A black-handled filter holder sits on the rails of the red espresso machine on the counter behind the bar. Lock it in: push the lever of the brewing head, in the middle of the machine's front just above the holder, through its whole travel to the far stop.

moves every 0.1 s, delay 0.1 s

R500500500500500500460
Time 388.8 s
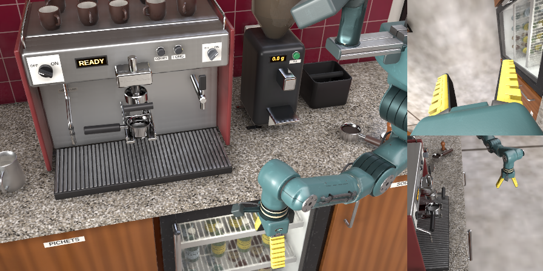C537 R539727429500600500478500598092e604692458

R495497505500501502460
R488492512500503505460
R480486520500504510460
R473480528501506513460
R468476532501507515460
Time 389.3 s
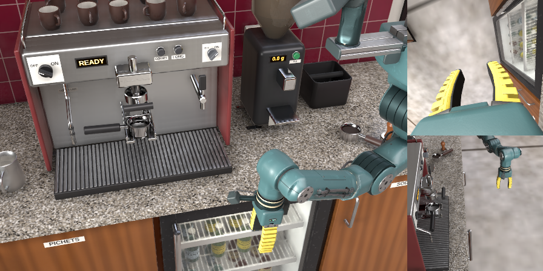C537 R531721438487599501484497599038e604691460

R466474533500507515462
R467473533501507515500
R467471533501507515500
R467470532501507515500
R467470532501506515500
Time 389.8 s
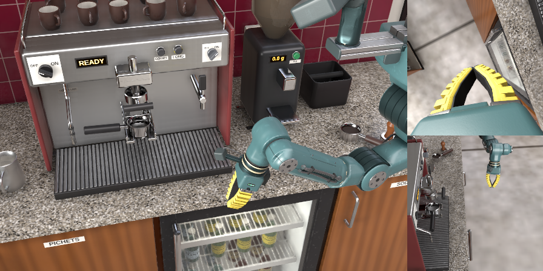C537 R514706455462592505499494600000e600690462

R468470532501506515500
R468470532501506514500
R468469532501506513500
R468469531500506513500
R469469531500506513500
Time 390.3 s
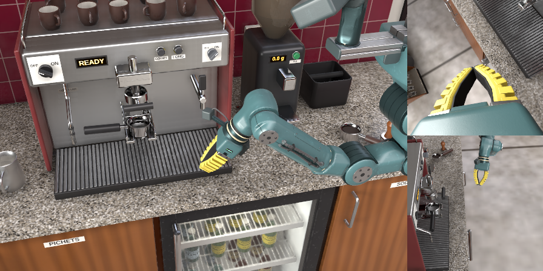C537 R496690473441580511511495599000e591686464

R469469531501506513500
R468469531501505512500
R468470532500505511500
R468470532500505510500
R469470531501504510500
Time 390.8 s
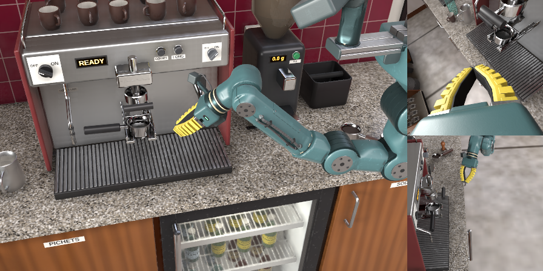C537 R480674490428567517521498598000e580680468

R469471531501503509500
R470473531500503508500
R474477526500503506500
R481484519
R489491510500501502500
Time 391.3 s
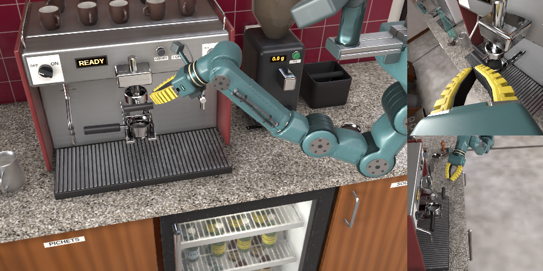C537 R466661505422558522526500596000e569670474

R495496504
hold
hold
hold
R498501500
R489502504
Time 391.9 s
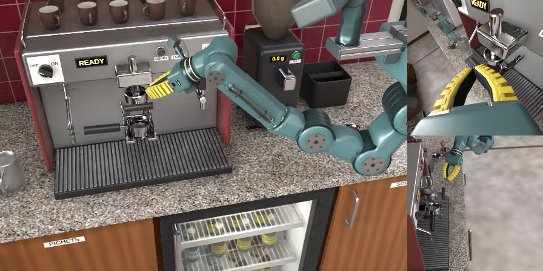C537 R464660506421557522527500596000e568670474

R479505508
R472510511
R472517511
R480522507
R491524503
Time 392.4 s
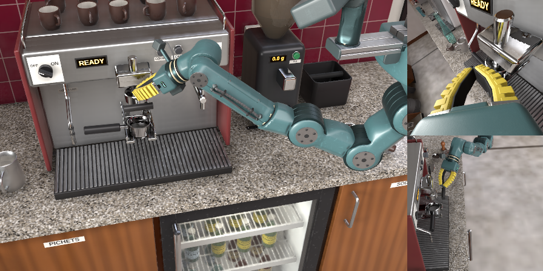C537 R452665510421558522527500596000e561666476

R498526501
R499525501
R500532500
R500536500
R500536500
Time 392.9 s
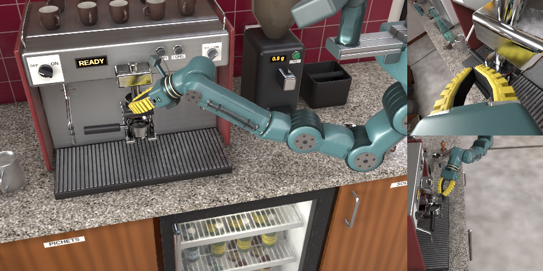C537 R451678511421557522527500596000e563674476

R500534500
R501532500
R502530500
R502528500
R503531500
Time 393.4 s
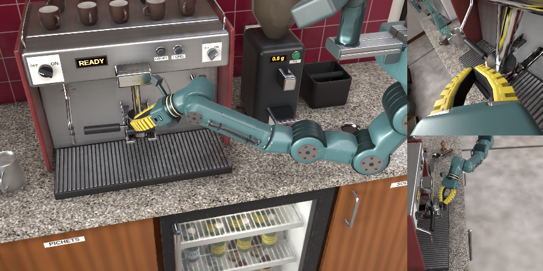C537 R451689511419555522527501596000e566681476

R504532500
hold
hold
R504518499
R506503499500500494540
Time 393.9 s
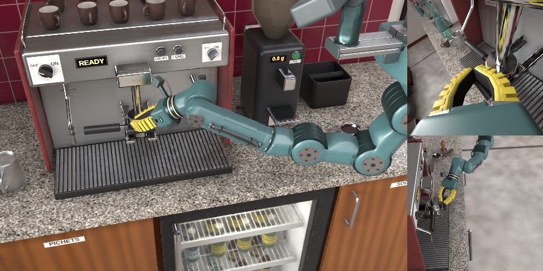C537 R451690511418553522527501596000e566681476

R512487497500500496540
R519473494500500498540
R526467490500500500540
R534477487500500499540
R539485486500500499540
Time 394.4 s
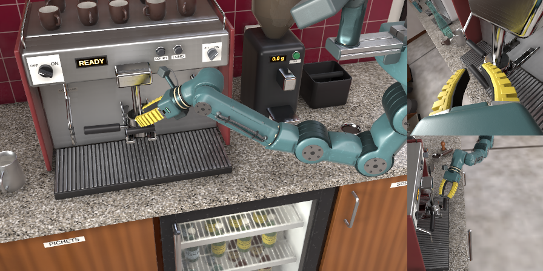C537 R460680507421557522527500596043e571680474

R538487486500500500540
R532491488500500500528
R525494491
R514497495
hold
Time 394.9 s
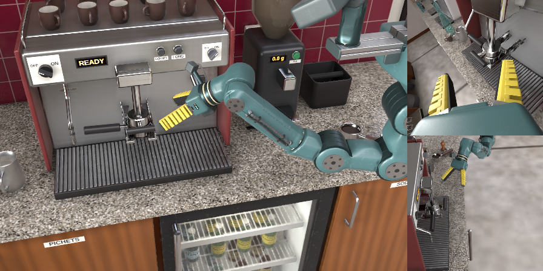C537 R477674501421557522527500596092e581685472

hold
hold
hold
hold
hold
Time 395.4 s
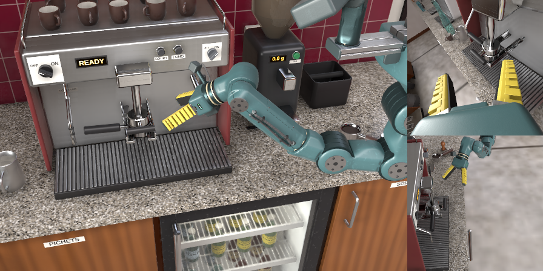C537 R478674501421557522527500596092e581685472

hold
hold
hold
hold
hold
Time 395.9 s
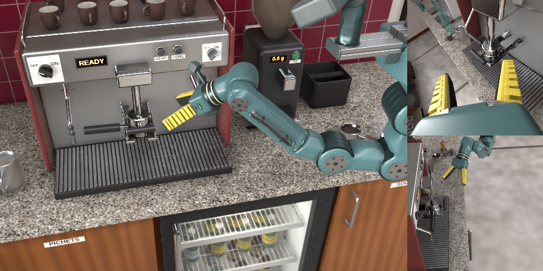C537 R478674501421557522527500596092e581685472

done
